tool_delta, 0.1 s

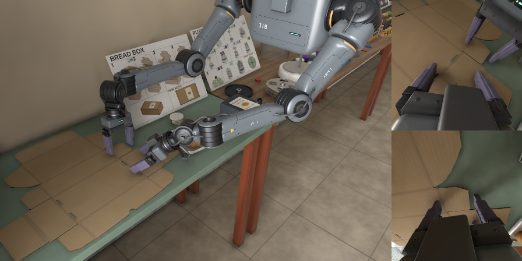R -264 700 941, 2 99 -11, 66 7 75, 79. L -183 699 864, -78 61 12, 15 0 99, 94. Camera 1520, 1 56 83, 100 -1 0

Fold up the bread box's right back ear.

R500495508500500500500 L492502502500498500500
